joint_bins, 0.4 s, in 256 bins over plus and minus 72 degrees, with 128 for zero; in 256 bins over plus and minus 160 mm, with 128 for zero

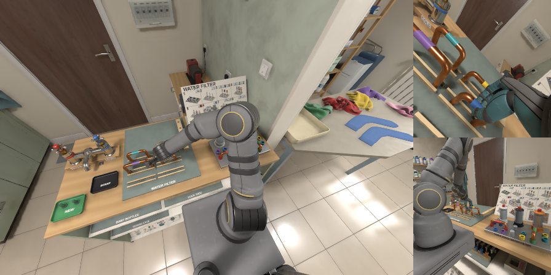R joints 17 33 58 123 -93 43 106, 437 208 923, -1 0 -100, 100 1 -1, 10, tips 13 28 104, 17 51 105, 3 50 106. Torso joints 579. Base. Head -19 51. Camera 12 135 1546, 60 -20 -78, -32 -95 0

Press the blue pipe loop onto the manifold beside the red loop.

129 127 129 128 129 128 127 0 128 127 129 128 128 128 128 128 128 128 128 128 128 128 128
